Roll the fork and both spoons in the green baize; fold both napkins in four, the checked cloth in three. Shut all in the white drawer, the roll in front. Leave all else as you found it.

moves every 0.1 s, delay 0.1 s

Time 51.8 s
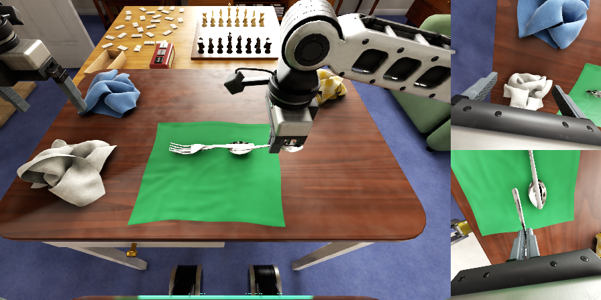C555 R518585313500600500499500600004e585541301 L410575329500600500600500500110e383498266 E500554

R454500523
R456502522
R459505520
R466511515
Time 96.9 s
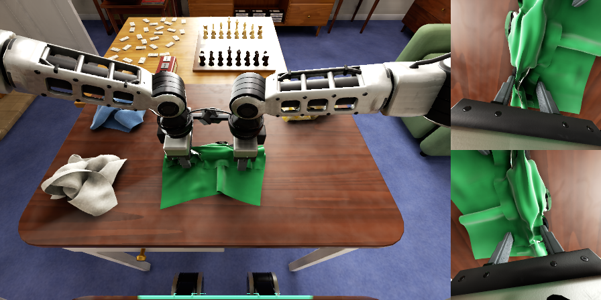C555 R509613324500600509500491600055e578543303 L474614325500600508501508400045e412528301 E500554

R501482500497500500500 L500482501497500500500
R500478500496500500500 L500478501497500500500
R500476501495500500500 L499476501496500500500e498486498
R503477504494500500500 L497476504494500500500
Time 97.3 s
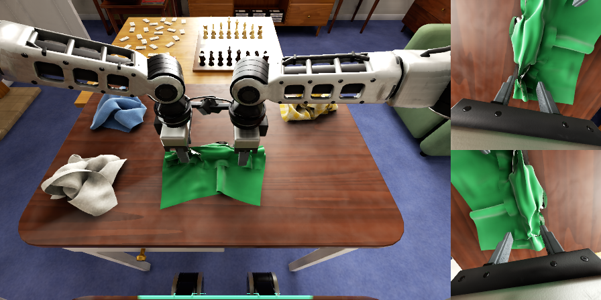C555 R509606324500600505500495600055e578540304 L474606325500600504501504400045e411525301 E500554

R507478509493500500500 L494478509492500500500
R511479517490500500500 L489479515490500500500
R514480522488500500500 L486480520488500500500
R515482524487500500500 L485482522487500500500
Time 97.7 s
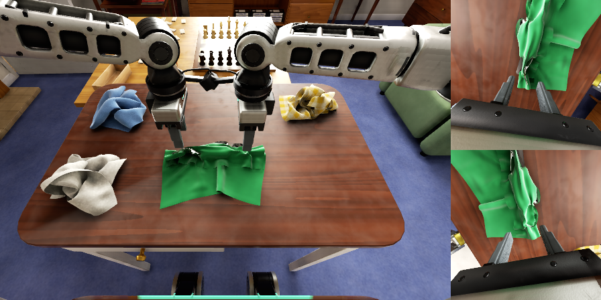C554 R512596328500600493500507600055e579535304 L471596329500600493501493400045e410520300 E500554

R514484522488500500500 L486485520488500500500
R510488517491500499500 L489489515491500500500
R507493511495500499500 L493493509495500500500
R503497505498500500500 L497497505498500500500
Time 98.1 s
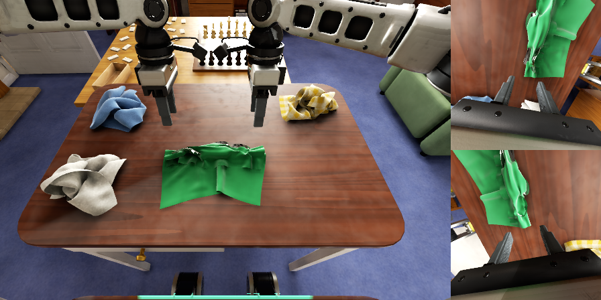C555 R518589337500597476500524597055e575533306 L466589337501597476500476403045e414521302 E500554

L499499502
hold
R500500500
hold
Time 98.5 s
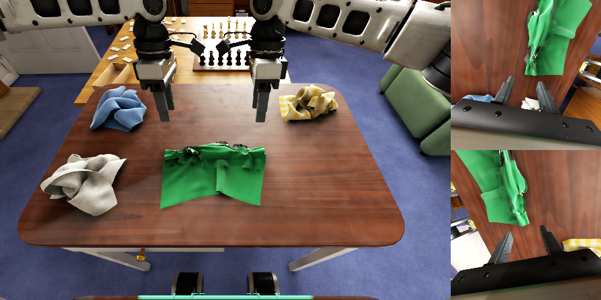C555 R519588338500597474500526597055e574533306 L465588338501596474500474404045e415521302 E500554

hold
hold
hold
hold
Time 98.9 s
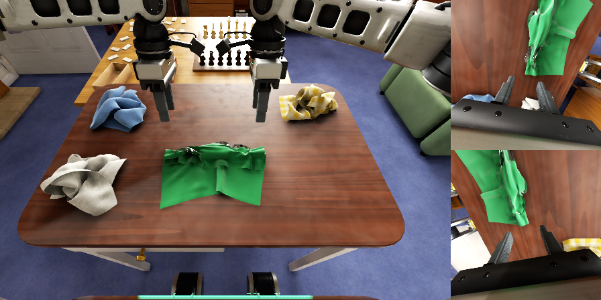C555 R519588338500597474500526597055e574533306 L465588338501597474500474403045e415521302 E500554

hold
hold
hold
hold
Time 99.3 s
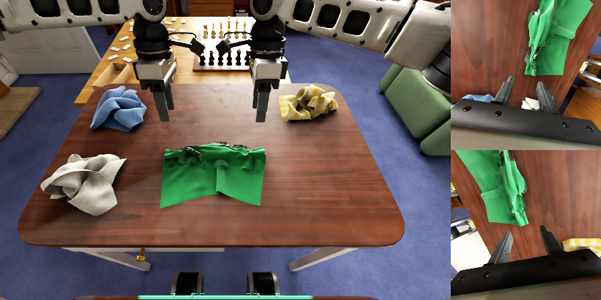C555 R519588338500597474500526597055e574533306 L465588338501597474500474403045e414521302 E500554

hold
hold
hold
hold
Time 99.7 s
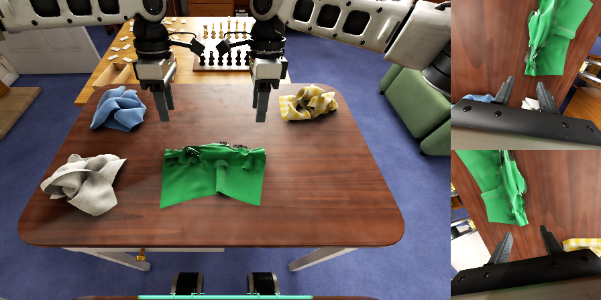C555 R519588338500597474500526597055e574533306 L465588338501597474500474403045e414521302 E500554

hold
hold
hold
hold
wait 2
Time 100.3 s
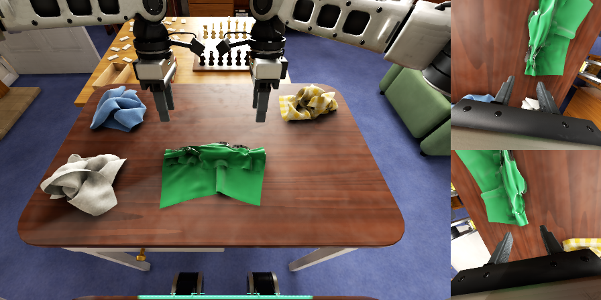C555 R519588338500597474500526597055e574533306 L465588338501597474500474403045e414521302 E500554

hold
hold
hold
hold
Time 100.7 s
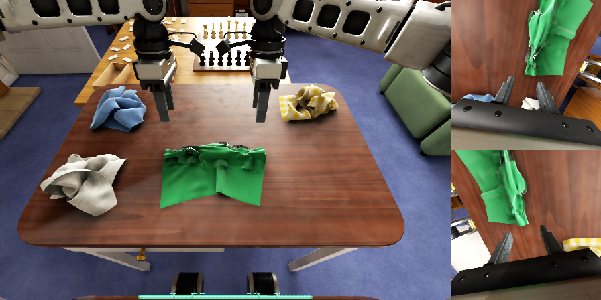C555 R519588338500597474500526597055e574533306 L465588338501597474500474403045e414521302 E500554

hold
hold
hold
hold
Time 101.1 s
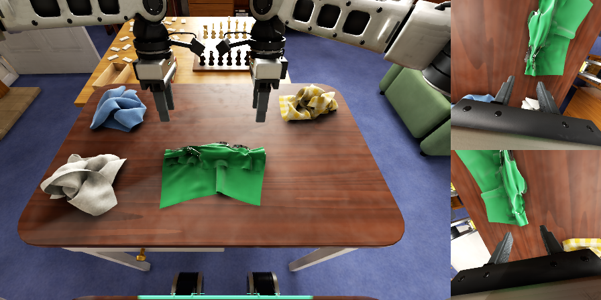C555 R519588338500597474500526597055e574533306 L465588338501597474500474403045e414521302 E500554

hold
hold
hold
hold
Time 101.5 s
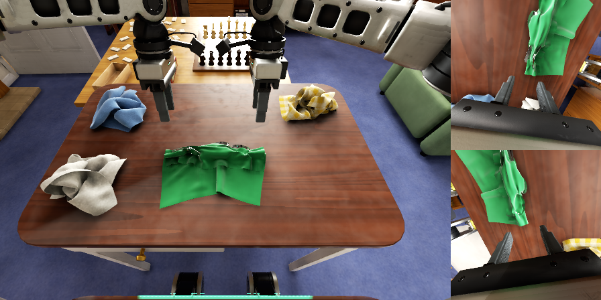C555 R519588338500597474500526597055e574533306 L465588338501597474500474403045e414521302 E500554

hold
hold
hold
hold
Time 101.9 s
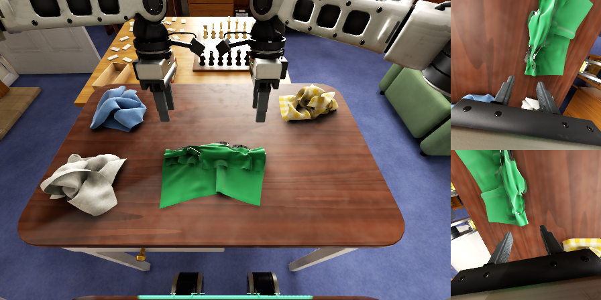C555 R519588338500597474500526597055e574533306 L465588338501597474500474403045e414521302 E500554

hold
hold
hold
hold
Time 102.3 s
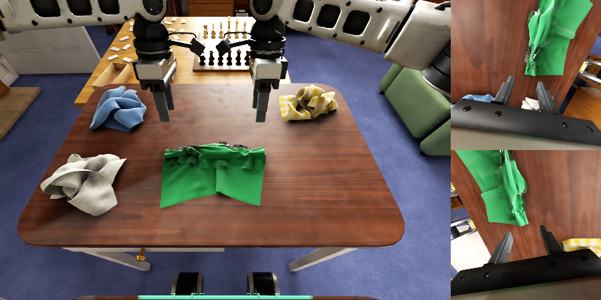C555 R519588338500597474500526597055e574533306 L465588338501597474500474403045e414521302 E500554

hold
hold
hold
hold
hold
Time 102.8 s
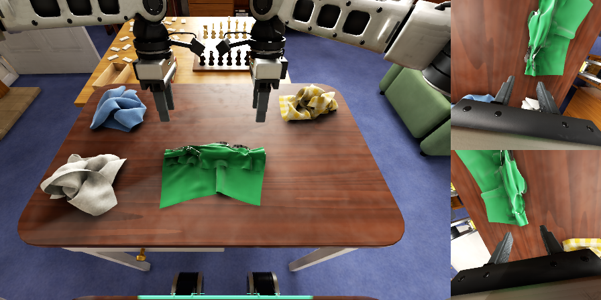C555 R519588338500597474500526597055e574533306 L465588338501597474500474403045e414521302 E500554

hold
hold
hold
hold
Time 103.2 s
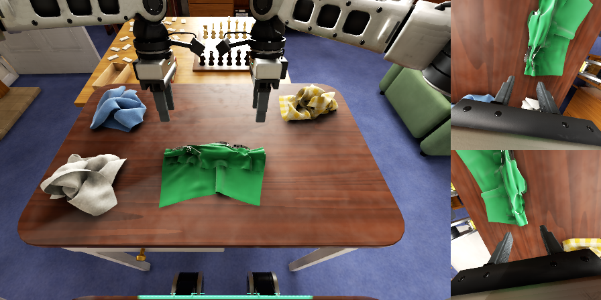C555 R519588338500597474500526597055e574533306 L465588338501597474500474403045e414521302 E500554

hold
hold
R501502498501500500460e502497500 L502502498501502500475
R501505495502500500460 L505504496502504500500
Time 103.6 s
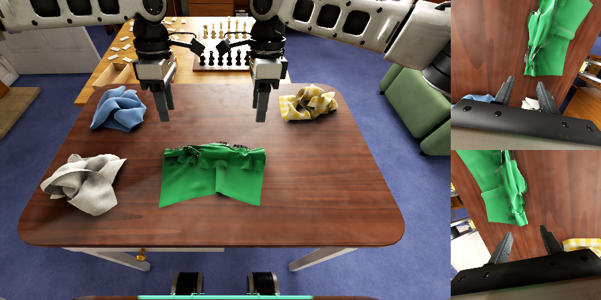C555 R519588338500597474500526597054e574533306 L465588338501597474500474403045e415521302 E500554

R502510491504500500472 L509507492504507499500
R502515488506500500500 L512511489506509498500
R503516486508500500500 L514513487508511498500
R503517484509500500500 L515514486509512498500
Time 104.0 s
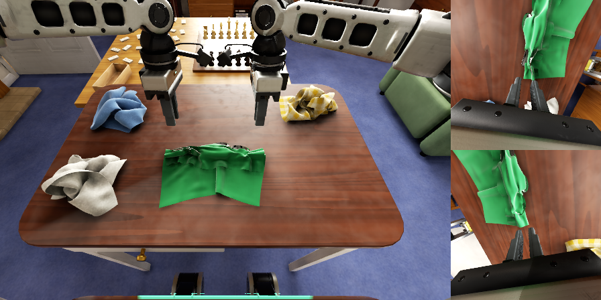C555 R519594334500598482500518598012e580535304 L469593334500598481489481402020e413522302 E500554

R503519484509500500500 L516515486509512498500e501498500
R502519484508500500500 L515517488508511498500e503499501
R502519484507500500500 L514517490507509499500e504504502
R501518485506500500500 L511517492506507499500
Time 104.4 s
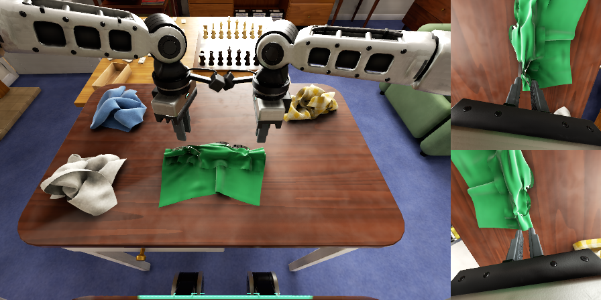C555 R521601327500600495500505600012e587538301 L476599329500600494472494404020e414522302 E500554

R500515489e505503497 L508514496504504499500
R500510494502500500500 L504510498502502500500
R500505497
hold
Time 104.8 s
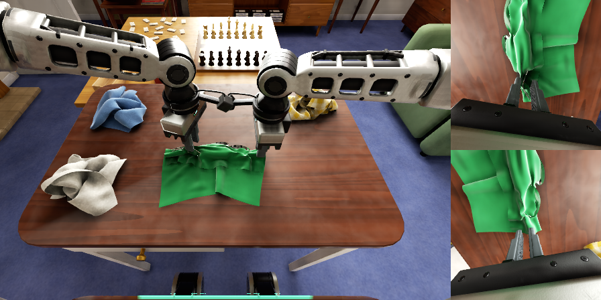C555 R521607323500600500500500600012e588539300 L479605327500600499466499406020e416524303 E500554

hold
hold
hold
hold
hold
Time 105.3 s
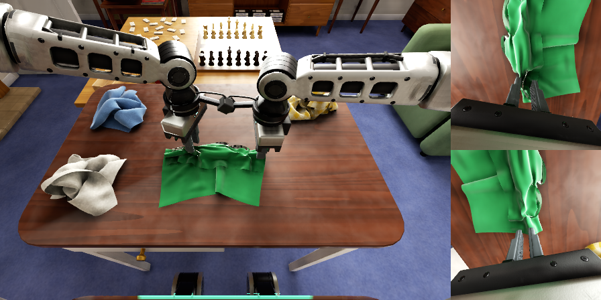C555 R521607323500600500500500600012e588539300 L479605327500600499466499406020e415524303 E500554

hold
hold
hold
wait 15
R500502500 L501502501500501500496
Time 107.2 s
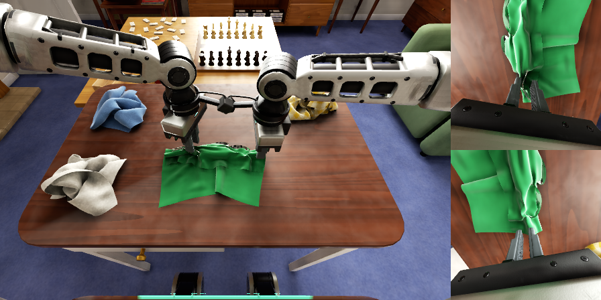C555 R521607323500600500500500600012e588539300 L479605327500600499466499406020e415524303 E500554

R500505500 L501503501500503500500
R500508499 L501505501500506500500
R500510499 L501507501501508500500
R500511499 L502509501501508500500
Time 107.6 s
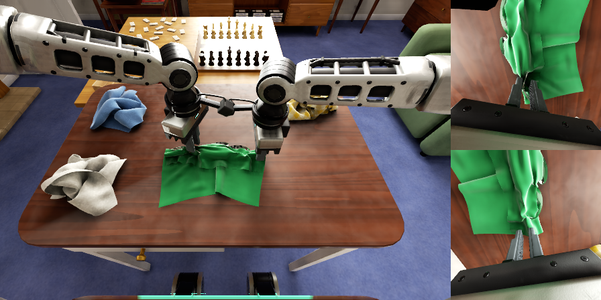C555 R521610323500600500500500600012e588541300 L479607327500600500459500409016e416526303 E500554

R500511499 L502509501500506500500
R500509499 L501508501
R500507500 L500507501500501500500
R500506501 L499507500
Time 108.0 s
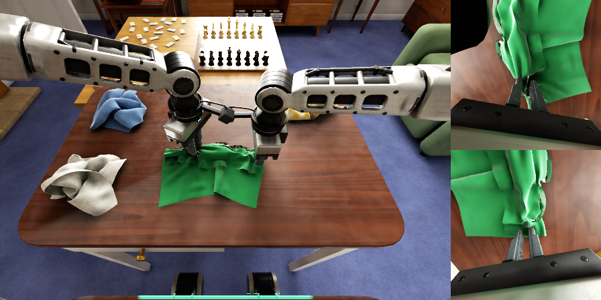C555 R521614322500600500500500600012e587543300 L480610328500600500454500411016e417527303 E500554

R500505500 L499507500
R500504500 L500505500
R500503500 L500503500
hold
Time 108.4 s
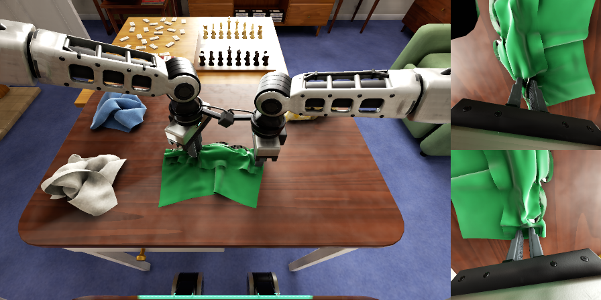C554 R521616323500600500500500600012e587544300 L479612328500600500453500412016e418529304 E500554

hold
hold
L500500500500500500494
hold
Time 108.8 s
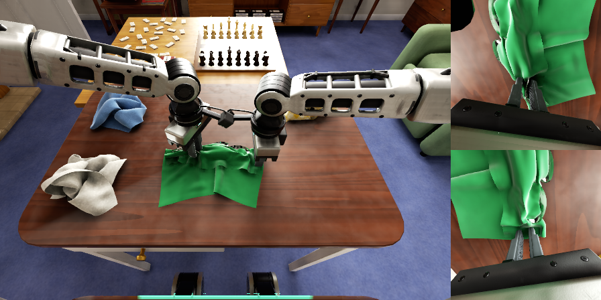C554 R521616323500600500500500600012e587544300 L479612328500600500453500411011e418529304 E500554

L500500500500500500496
hold
L500500500500500500497
hold
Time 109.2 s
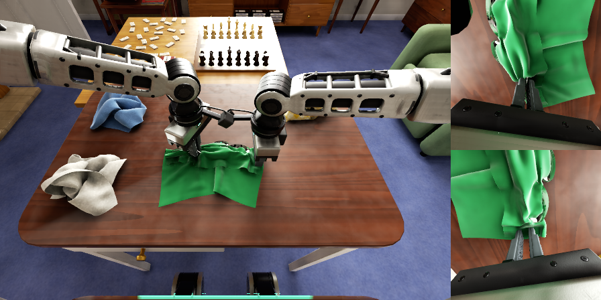C554 R521616323500600500500500600012e587544300 L479612328500600500453500411004e417529304 E500554

hold
hold
hold
L500500501500500500504
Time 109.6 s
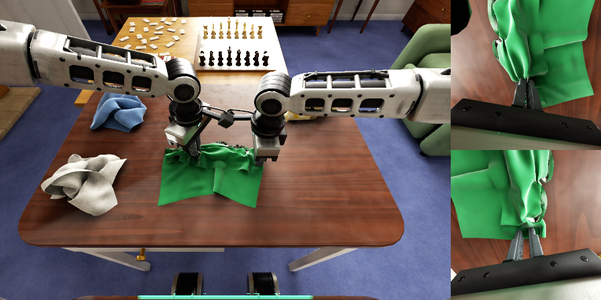C554 R521616323500600500500500600012e587544300 L479612328500600500454500411004e418529304 E500554

hold
hold
L499499500
L497498500
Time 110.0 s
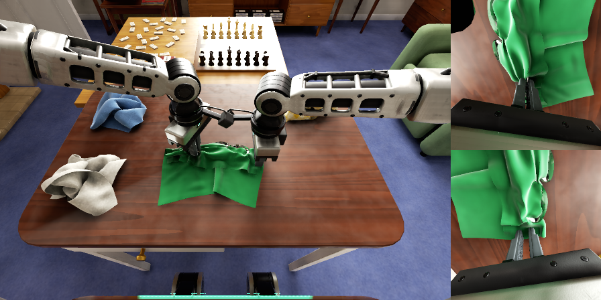C554 R521616323500600500500500600012e587544300 L479612328500600500454500411004e418529304 E500554

L495497500
L493497500
L492496500
L492496499
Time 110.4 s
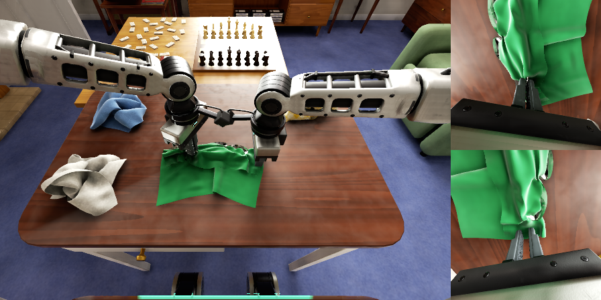C554 R521616323500600500500500600012e587544300 L477611328500600500454500411004e416528303 E500554

L492496499
L491497500
L490497500
L490498500
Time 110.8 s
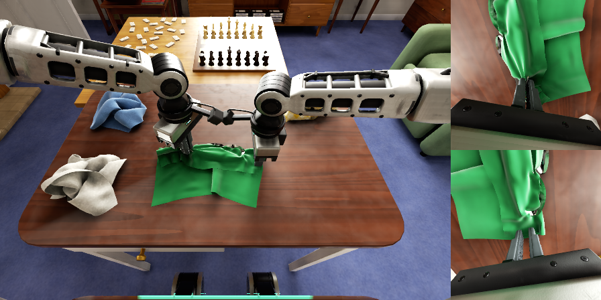C554 R520615323500600500499500600012e587544300 L474610328500600500453500411004e413527302 E500554

L490498500
L490498501
L490498501
L492499500
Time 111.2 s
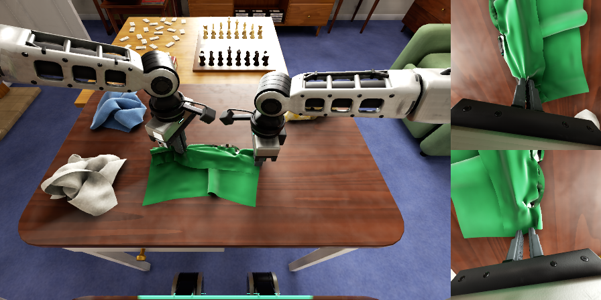C554 R520616323500600500500500600012e587544299 L470609327501600500453500412004e409527300 E500554

L494499500
hold
hold
hold
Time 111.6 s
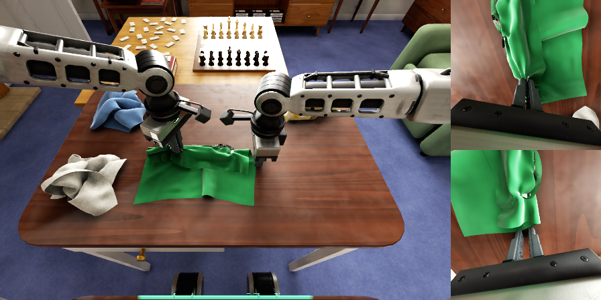C554 R521616323500600500500500600012e587544299 L468609327500600500453500411004e408527299 E500554

hold
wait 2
R501499500
R501496500
R500491500
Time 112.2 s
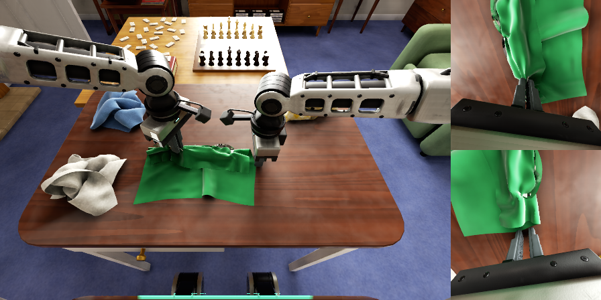C554 R521616323500600500500500600012e587544299 L468609327500600500454500411004e408526299 E500554

R500487501
R500485501
R500485501
R500489500
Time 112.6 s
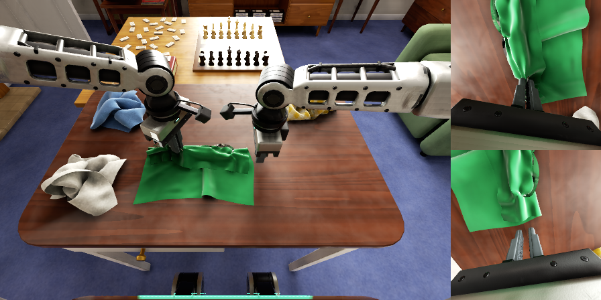C555 R521610323500600500500500600012e588541300 L468609327500600500453500411004e408526299 E500554

R500493500
hold
hold
R500500500
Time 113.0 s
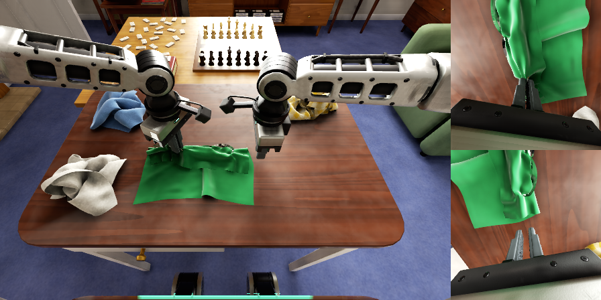C555 R521607323500600500500500600012e588540300 L468609327500600500453500411004e408526299 E500554

hold
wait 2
R497500502500500500540
R493500503
R487500505
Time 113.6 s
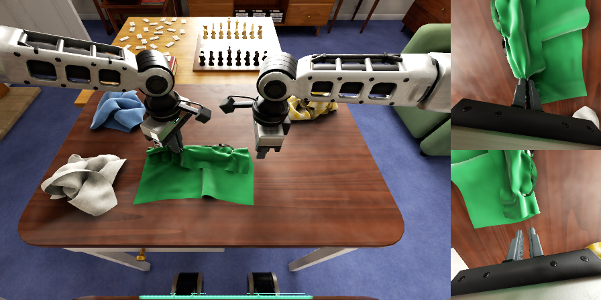C555 R520607323500600500500500600027e586540300 L468609327500600500453500411004e408526299 E500554

R483501506
R483503507
R485506506e484501506
R491510503 Le500498500
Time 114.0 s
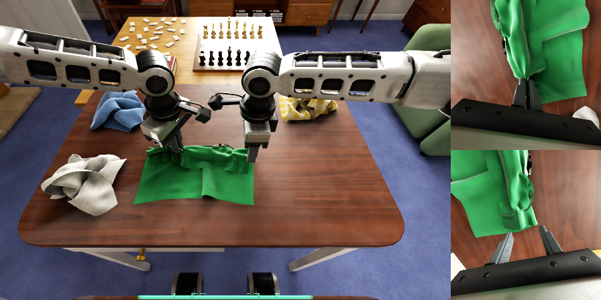C555 R514608326500600500500500600052e581541303 L468609327500600500453500411004e408526299 E500554

R496512501
R499514500
R499513500
R500509501
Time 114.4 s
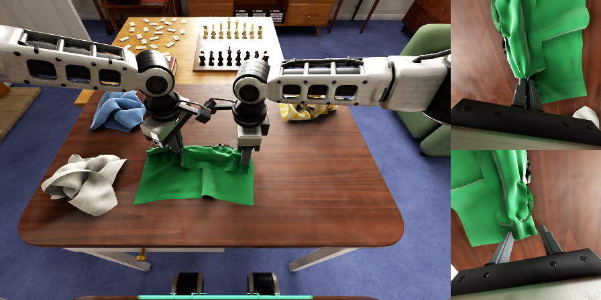C555 R511614326500600500500500600052e578544303 L468609327500600500453500411004e408526299 E500554

R500506500
hold
hold
hold
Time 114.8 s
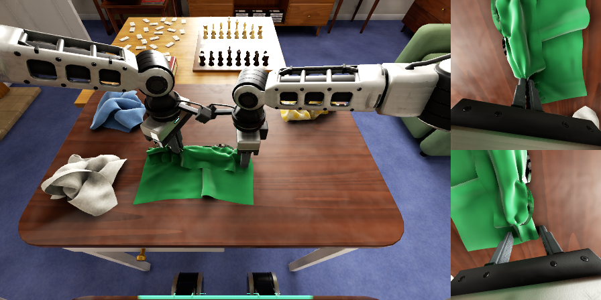C555 R511616327500600500500500600052e577544303 L468609327500600500453500411004e408526299 E500554

R500500500500500500460
R500500500500500500460
R500500500500500500490
R500500500500500500494
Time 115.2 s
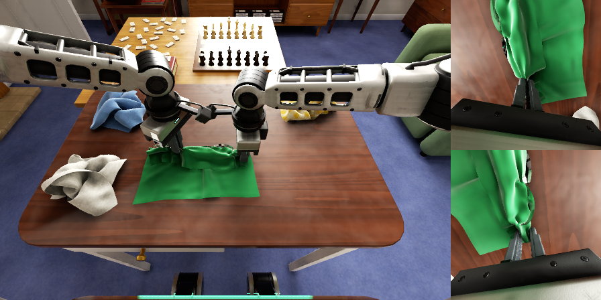C555 R511616327500600500500500600013e577544303 L468609327500600500453500411004e408526299 E500554

R500500500500500500490
R500500500500500500490
R500500500500500500494
R500500500500500500494
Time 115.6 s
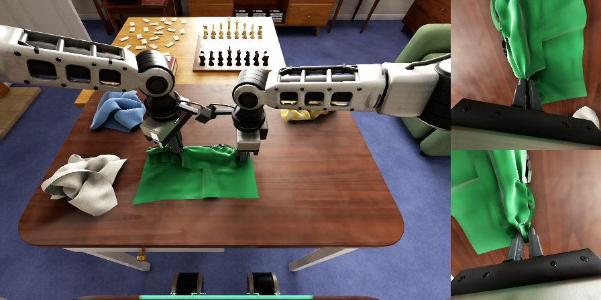C555 R511616327500600500500500600011e577544303 L468609327500600500453500411004e408526299 E500554

hold
hold
hold
hold
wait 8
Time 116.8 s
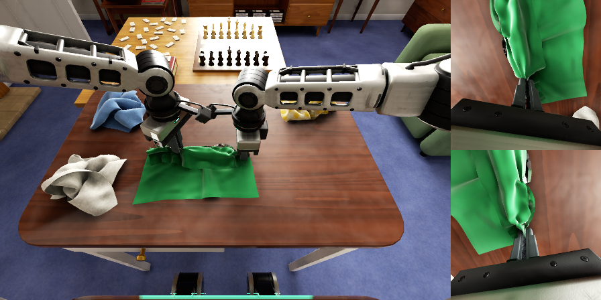C555 R511616327500600500500500600003e577544303 L468609327500600500453500411004e408526299 E500554

hold
hold
hold
hold
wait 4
